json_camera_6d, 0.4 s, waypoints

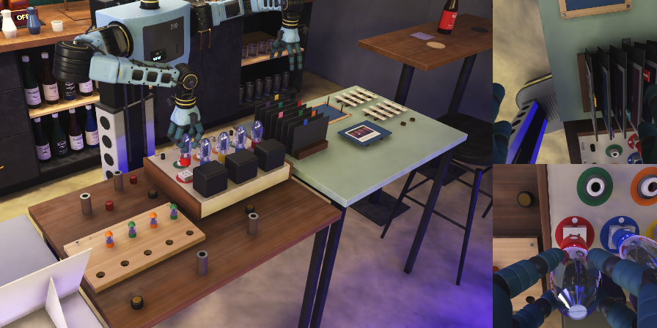R -188 -62 1473, -6 84 54, 76 -31 57, 17, tips 20 -16 129, 19 18 130, -19 17 130, -19 -16 130. L 152 -400 1842, -7 84 54, 54 49 -69, 112, tips 19 66 131, 19 -66 131, -19 -66 131, -19 66 131. Base. Camera 952, 7 -84 -54
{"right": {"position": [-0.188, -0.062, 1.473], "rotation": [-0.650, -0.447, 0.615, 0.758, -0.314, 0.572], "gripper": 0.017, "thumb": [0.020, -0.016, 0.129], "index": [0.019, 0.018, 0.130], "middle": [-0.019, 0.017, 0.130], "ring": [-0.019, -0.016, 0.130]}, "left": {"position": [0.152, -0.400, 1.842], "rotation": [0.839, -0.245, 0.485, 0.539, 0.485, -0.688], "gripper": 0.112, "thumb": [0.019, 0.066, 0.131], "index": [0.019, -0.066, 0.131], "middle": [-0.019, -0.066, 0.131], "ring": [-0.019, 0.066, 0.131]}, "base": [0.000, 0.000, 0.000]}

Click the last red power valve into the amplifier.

{"right": {"position": [-0.190, -0.051, 1.481], "rotation": [-0.670, -0.421, 0.611, 0.741, -0.348, 0.574], "gripper": 0.002, "thumb": [0.018, 0.019, 0.106], "index": [0.019, -0.032, 0.082], "middle": [-0.019, -0.033, 0.081], "ring": [-0.019, 0.033, 0.083]}, "left": {"position": [0.152, -0.400, 1.842], "rotation": [0.839, -0.245, 0.485, 0.539, 0.485, -0.688], "gripper": 0.112, "thumb": [0.019, 0.066, 0.131], "index": [0.019, -0.066, 0.131], "middle": [-0.019, -0.066, 0.131], "ring": [-0.019, 0.066, 0.131]}, "base": [0.000, 0.000, 0.000]}
